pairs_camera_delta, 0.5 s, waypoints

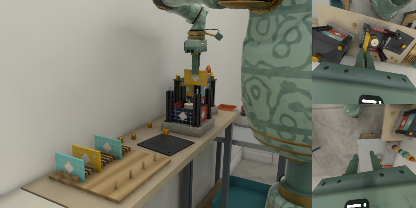R 500 -287 1149, -1 97 26, -94 -9 32, 34. L 155 -129 1141, 1 97 25, -51 22 -83, 5. Base. Camera 379, 0 -97 -25

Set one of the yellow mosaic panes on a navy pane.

R: position x=+0 y=+0 z=+0 | L: position x=+0 y=+11 z=+3 grip=-5 | base forward=+0 left=+0 turn_left=+0.0
